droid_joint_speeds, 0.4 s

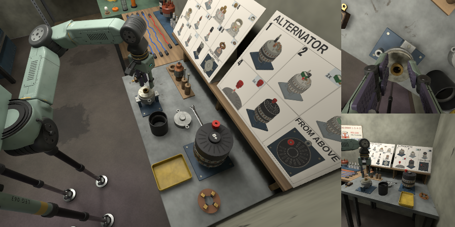R joints -78 105 73 111 73 99 107, 641 154 133, 4 3 -100, 59 -81 0, 33. Torso joints 583. Base. Camera 562 -398 679, 17 54 -82, 93 -35 -4

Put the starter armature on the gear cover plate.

[0.02, -0.05, 0.01, -0.09, 0.46, -0.23, 0.59, 0.45, 0.000, 0.000, 0.000, 0.000]
